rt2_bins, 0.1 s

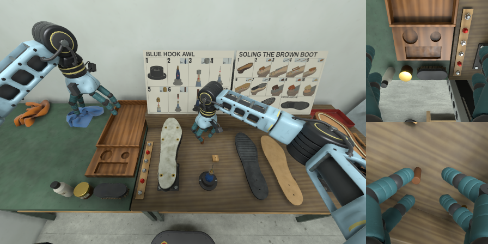R 517 -84 116, -2 0 -100, -49 87 1, 30, tips 19 -22 131, 19 24 131, -19 23 131, -19 -23 131. L 497 313 286, 0 0 -100, 0 -100 0, 112, tips 19 66 131, 19 -66 131, -19 -66 131, -19 66 131. Base. Camera 133 3 625, 67 1 -74, 2 -100 0

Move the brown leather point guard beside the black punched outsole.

0 135 128 123 128 129 126 209 128 128 128 128 128 128 128 128 128 128 128 128 128 128 128 128 128 128 0 128 128 128 128 128 128 128 128 128 128 128 128 128 128 128
